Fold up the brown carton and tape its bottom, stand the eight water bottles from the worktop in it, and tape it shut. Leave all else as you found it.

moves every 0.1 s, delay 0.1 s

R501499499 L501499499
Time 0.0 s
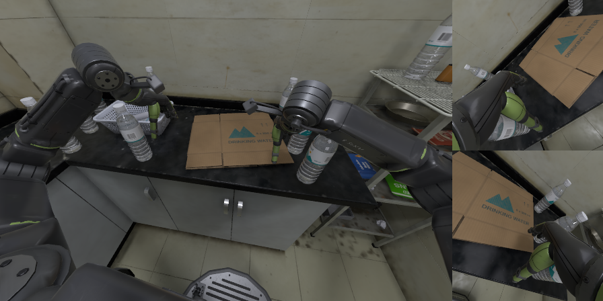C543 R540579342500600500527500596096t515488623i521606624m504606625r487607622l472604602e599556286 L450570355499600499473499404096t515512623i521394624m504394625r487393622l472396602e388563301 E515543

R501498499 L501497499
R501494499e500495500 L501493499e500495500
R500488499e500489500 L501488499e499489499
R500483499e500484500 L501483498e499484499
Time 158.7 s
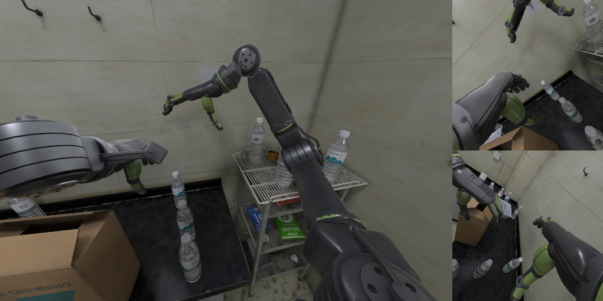C527 R468536359474597501404474506096t514463606i521629607m504630608r488631605l470623586e546555346 L444557323493594533520534408068t515495624i521412625m504412625r487411622l472410609e393530235 E459527

E415468
E440477
hold
hold
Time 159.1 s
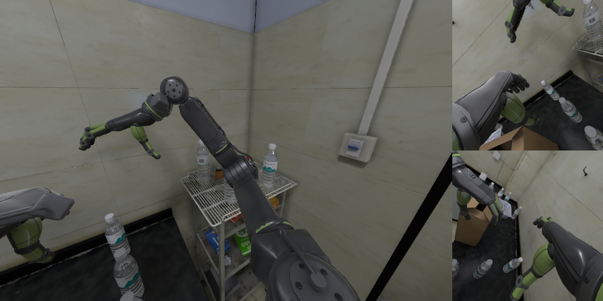C520 R427539341475597493407474474096t515463606i521629607m504630608r488631605l470623585e505558355 L416560299483594529549534420068t515495624i521412625m504412625r487411622l472410609e397533199 E440520

hold
hold
hold
hold
R507498504500503499500
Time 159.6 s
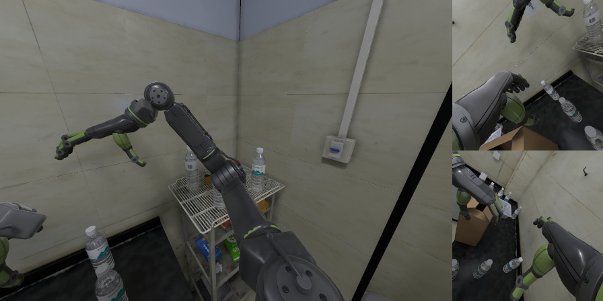C519 R424539339475597492408474472096t515463606i521629607m504630608r488631605l470623585e502558355 L414560297482594528551534421068t515495624i521412625m504412625r487411622l472410609e398533197 E438519

R514498513500507499500
R525497525499511498500
R534497534499515497500
R540497540499518497500
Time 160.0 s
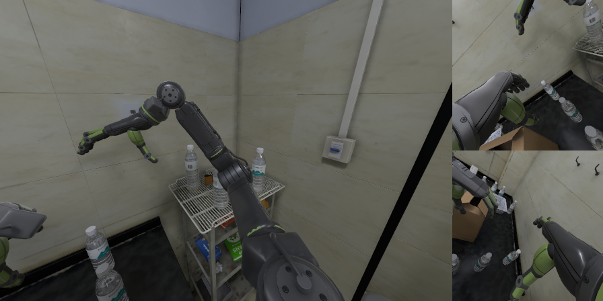C519 R434539350477597495404477487096t515463606i521629607m504630608r488631605l470623585e511558356 L414560297482594528551534421068t515495624i521412625m504412625r487411622l472410609e398533197 E438519

R541497542499519496500
R540497543499520495500
R540497543499520495500
R540498543499520496500
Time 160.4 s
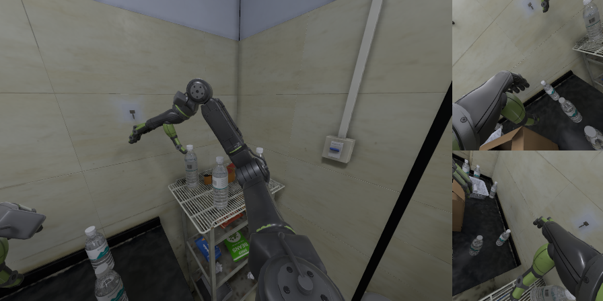C519 R452538369482598498403483517096t515463606i521629607m504630608r488631605l470623585e523557357 L414560297482594528551534421068t515495624i521412625m504412625r487411622l472410609e397533197 E438519

R540498543499520496500
R541497544499520496500
R541497544500520495500
R541497544500519495500
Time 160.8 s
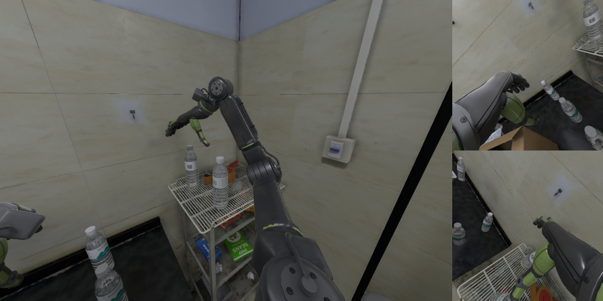C519 R470538389488599501412489545096t515463606i521629607m504630608r488631605l470623585e531555356 L414560297482594528551534421068t515495624i521412625m504412625r487411622l472410609e397533196 E438519

R541497544499519495500
R540497543499520495500e503487498
R540497544500520495500
R539497543501519496500
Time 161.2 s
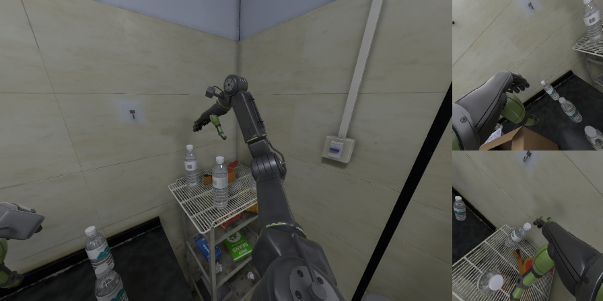C519 R488537408495600500428496570096t515463606i521629607m504630608r488631605l470623585e532550355 L414560297482594528551534421068t515495624i521412625m504412625r487411622l472410609e397533196 E438519

R537499542500519496500
R530506541500516496500
R521515537501511496500
R510525533502506498500
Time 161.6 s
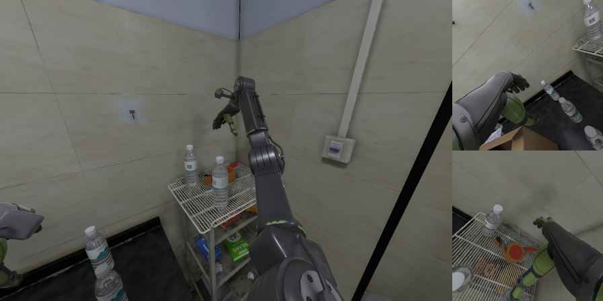C519 R502541426499600499446501584096t515463606i521629607m504630608r488631605l470623585e528543355 L414560297482594529551534421068t515495624i521412625m504412625r487411622l472410609e397533196 E438519

R501533530
R497538525501501499500
R496538521
R497538516
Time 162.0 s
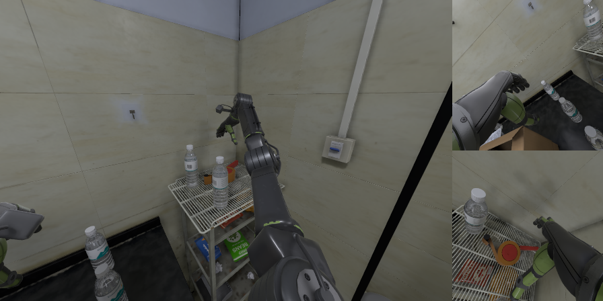C519 R502557438501600499448501585096t515463606i521629607m504631608r488631605l470623585e526546355 L414560297482594528551534421068t515495624i521412625m504412625r487411622l472410609e397533196 E438519

R498538511
R499537509
R499533508
R499525505
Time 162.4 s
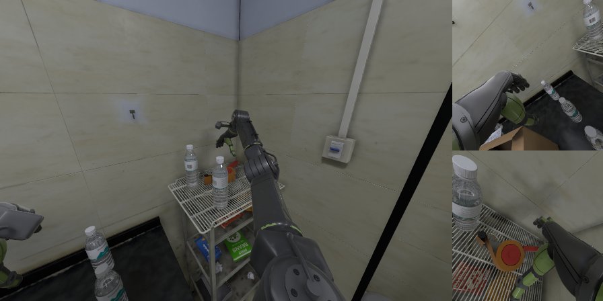C519 R501573443501600500448501585096t515463606i521629607m504631608r488631605l470623585e528555356 L414560297482594528551534421068t515495624i521412625m504412625r487411622l472410609e397533196 E438519

R499516502
R499507499
hold
R501498498
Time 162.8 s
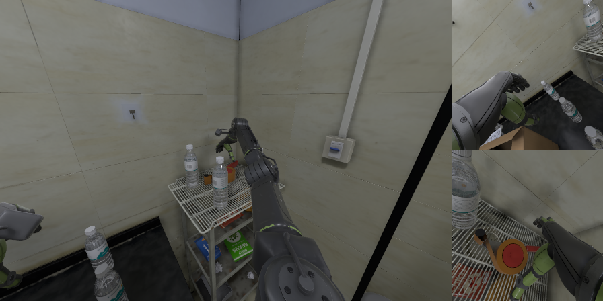C519 R501578445501600500448500585096t515463606i521629607m504631608r488631605l470623585e528557356 L414560297482594528551534421068t515495624i521412625m504412625r487411622l472410609e397533196 E438519

hold
hold
hold
hold
R500498496
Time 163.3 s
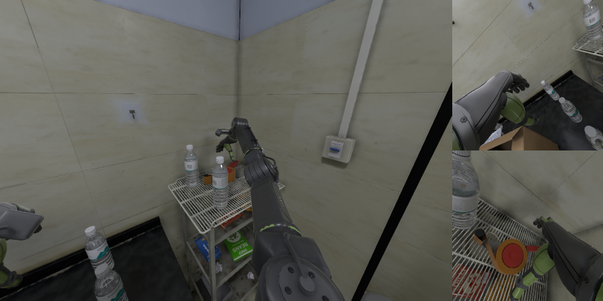C519 R501578445501600500448500585096t515463606i521629607m504631608r488631605l470623585e528557357 L414560297482594528551534421068t515495624i521412625m504412625r487411622l472410609e397533196 E438519

R499498495
hold
hold
hold
R501504497500499501500t500503502i500499501m500499501r500496503l501499501
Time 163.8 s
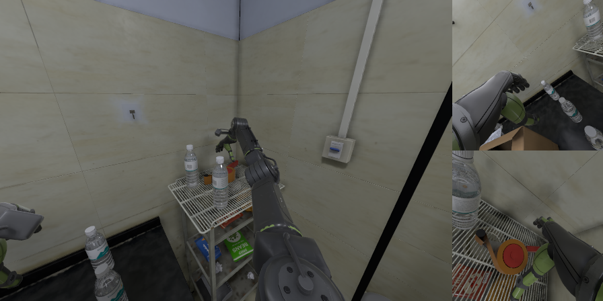C519 R500578444501600500448500585096t515463606i521629607m504631608r488631605l470623585e529557357 L414560297482594528551534421068t515495624i521412625m504412625r487411622l472410609e397533196 E438519

R501511497t500512508i499493504m500495502
R501519497t500504503i500498501m500498501
R500524497t500514508i500493504m500495502e513512500
R501526496499500501500t500498499i500501499m500501500e514510498
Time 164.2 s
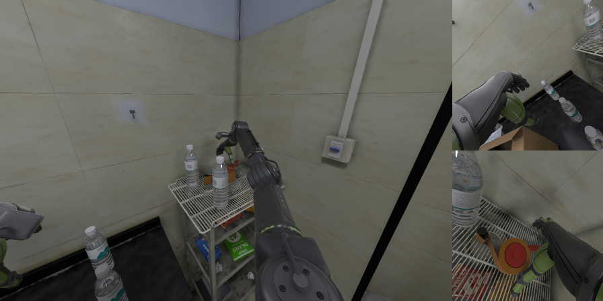C519 R500584444500600500447500585096t515471611i521625610m504627610r488627608l471621588e534562356 L414560297482594528551534421068t515495624i521412625m504412625r487411622l472410609e397533196 E438519

R501525497t500510506i500494503m500496502
R501524497t500496498i500502499m500501500
R501521497t500508505i500496503m500497502
R501519497t500495497i500504498m500501500
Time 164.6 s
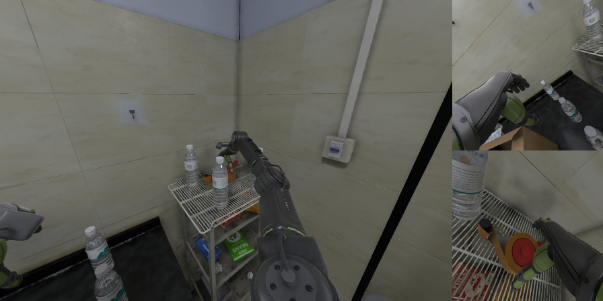C519 R500596444500600500447500585096t515475614i521623611m504625611r488627608l471621588e538566355 L414560297482594528551534421068t515495624i521412625m504412625r487411622l472410609e397533196 E438519

R501517498t500491495i500504499m500501500
R501513498
R500508498i500501500m500501500
R500503498
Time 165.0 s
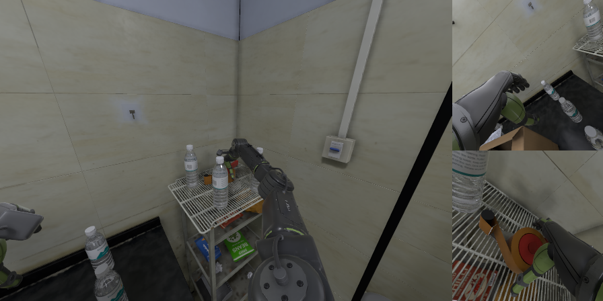C519 R500603444500600500447500585096t515468611i521626610m504626611r488627608l471621588e540568355 L414560297482594528551534421068t515495624i521412625m504412625r487411622l472410609e397533196 E438519

hold
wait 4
R501498498
hold
hold
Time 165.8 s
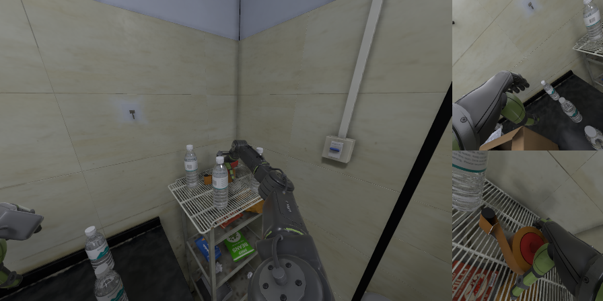C519 R500603444499600500447500585096t515467610i521626611m504627611r488627608l471621588e540568355 L414560297482594528551534421068t515495624i521412625m504412625r487411622l472410609e397533196 E438519

hold
Rt500506504i500495504m500495504r500496504l501495505
hold
Ri500495504m500495504r500495504l501495505
Ri500495504m500495504r500494504l500495504
Ri500495504m500495504r500494504l500495504
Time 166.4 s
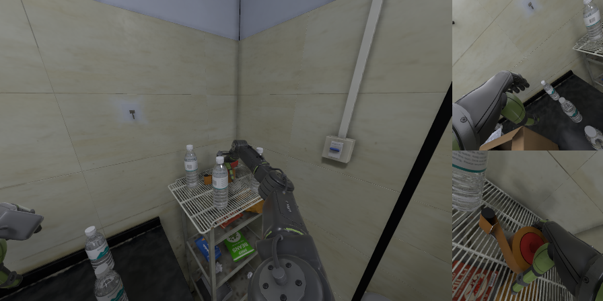C519 R500603444499600500447500585096t515473614i521620616m504620617r488621613l472613596e540568355 L414560297482594528551534421068t515495624i521412625m504412625r487411622l472410609e397533196 E438519

Rt500501501i500494504m500495504r500495504l500495504
Rt500495497i500493504m500495503r500495503l500495504
Rt500495497i500498501m500495503r500495503
Rm500495503r500495503l500493504
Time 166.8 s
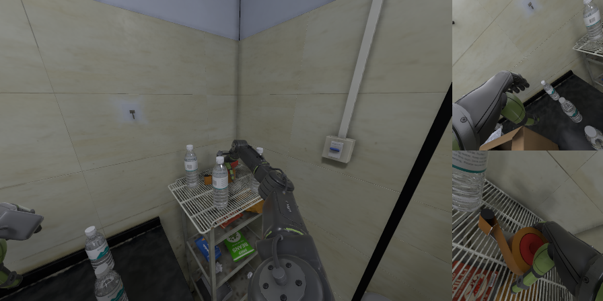C519 R500603444499600500447500585096t515470613i521614620m504614621r488614618l472608600e540568355 L414560297482594528551534421068t515495624i521412625m504412625r487411622l472410609e397533196 E438519

Ri500501499m500495503r500496503l500494504
Rm500495503r500495503
Rm500495502r500494502l500497502
Rm500495501r500494501l500496502
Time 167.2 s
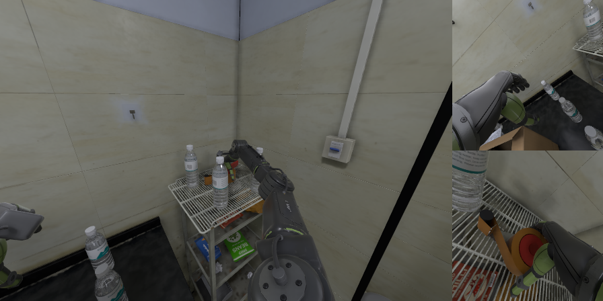C519 R500603444499600500447499585096t515469612i521615619m504607625r488607621l472605602e540568355 L414560297482594528551534421068t515495624i521412625m504412625r487411622l472410609e397533196 E438519

Rm500495500r500495500
Rm500499500r500498500l500499501
Rt500509505i500495502m500497501r499502500
Rt501522510i500487504m500493501
Rt502536512i499479505m500487501
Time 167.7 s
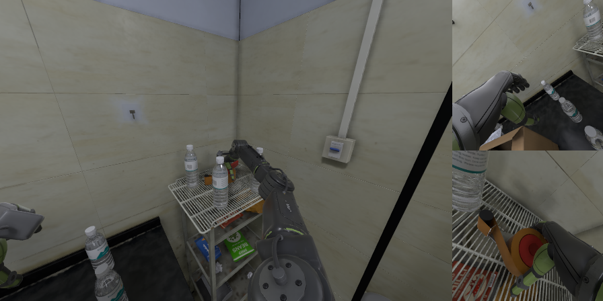C519 R500603444499600500447499585096t515474615i521612620m504605625r487605621l472605602e540568355 L414560297482594528551534421068t515495624i521412625m504412625r487411622l472410609e397533196 E438519

Rt502536509i499481504m500485501l500498501
Rt502533505i499480505m500480500r500497500l500494503
Rt501536503i499477506m500477499r500493500l500492504
Ri499476506m501477499
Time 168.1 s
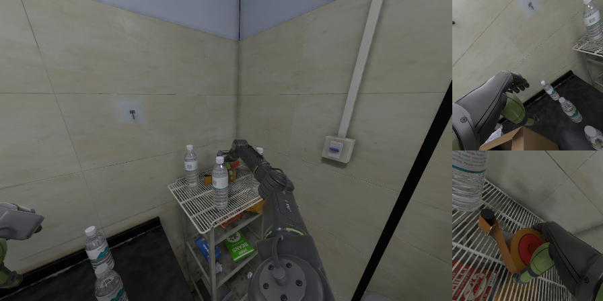C519 R501603444499600500447500585096t516488622i521606622m504604625r487603621l472602603e540568355 L414560297482594529551534421068t515495624i521412625m504412625r487411622l472410609e397533196 E438519

Rt499534502i499474505m501476499r501493501
Ri499472505r501493501l499502499
hold
R500499498500500500500t497533502
hold
R500499499t495533502m502475499
